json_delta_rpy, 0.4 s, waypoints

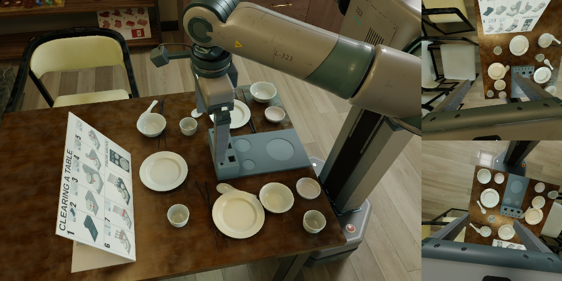R 491 -196 504, -1 -1 -100, 0 100 -1, 128. L 681 271 516, -1 -1 -100, 0 -100 1, 128. Base. Camera 808 710 1039, -18 -61 -77, -97 26 2

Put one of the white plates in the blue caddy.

{"right": {"position": {"x": -10.9, "y": -9.0, "z": 3.3}, "rotation": {"roll": 0.5, "pitch": -0.7, "yaw": 0.0}}, "left": {"position": {"x": -11.2, "y": -9.2, "z": 9.2}, "rotation": {"roll": 0.5, "pitch": -0.6, "yaw": -0.1}}, "base": {"forward": -3.0, "left": -1.0, "turn_left": -0.1}}
